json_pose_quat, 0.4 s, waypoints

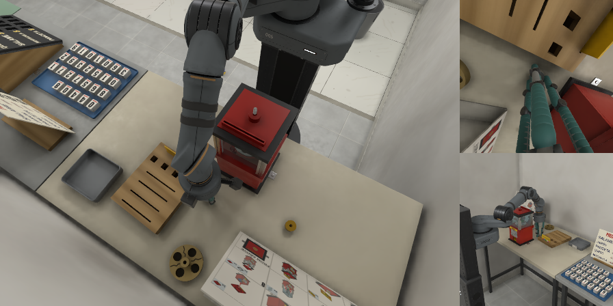R 626 27 14, 0 -1 -100, -43 -90 1, 33. Base. Camera 755 191 754, -35 -21 -91, -50 86 -1
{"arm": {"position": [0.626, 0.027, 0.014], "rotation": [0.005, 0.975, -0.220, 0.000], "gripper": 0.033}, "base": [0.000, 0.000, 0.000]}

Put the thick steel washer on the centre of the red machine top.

{"arm": {"position": [0.637, 0.046, 0.170], "rotation": [0.001, 0.995, -0.105, -0.002], "gripper": 0.000}}
